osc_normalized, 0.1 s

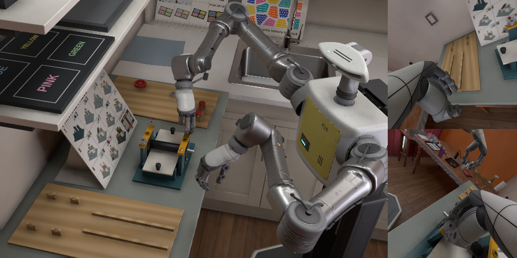R 494 -277 142, -1 0 -100, 21 98 0, 18, tips 16 33 134, 26 68 135, 6 66 135, -11 47 60. L 527 58 183, 0 -1 -100, -100 2 0, 30, tips 15 -28 134, 25 -74 135, 7 -73 135, -11 -74 131. Base. Camera 1001 1096 1235, -29 -75 -60, -95 32 6

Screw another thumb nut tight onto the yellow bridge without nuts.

[-0.002, 0.004, 0.000, 0.002, 0.001, -0.043, 0.94, 0.000, 0.000, 0.000, 0.000, 0.000, 0.000, 0.000, 0.000, 0.000, 0.000, 0.000, 0.000, 0.000, 0.000, 0.000, 0.000, 0.000, 0.000, 0.43, 0.000, 0.000, 0.000, 0.000, 0.000, 0.000, 0.000, 0.000, 0.000, 0.000, 0.000, 0.000, 0.000, 0.000, 0.000]
